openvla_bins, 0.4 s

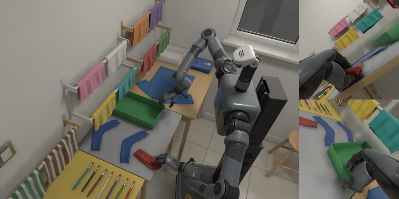R 121 47 1743, -6 72 69, -99 3 -12, 35, tips 17 21 124, 26 72 125, 6 72 125, -15 73 121. L 63 377 1527, -71 26 65, 58 74 33, 4, tips 17 -38 122, 25 -59 124, 6 -59 124, -13 -53 121. Base. Camera 1346, 7 -73 -68

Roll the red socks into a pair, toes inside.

128 128 128 128 128 128 93 128 128 128 128 128 128 128 128 128 128 128 128 129 124 124 108 158 94 0 128 127 128 128 129 128 128 128 128 128 129 128 128 128 128
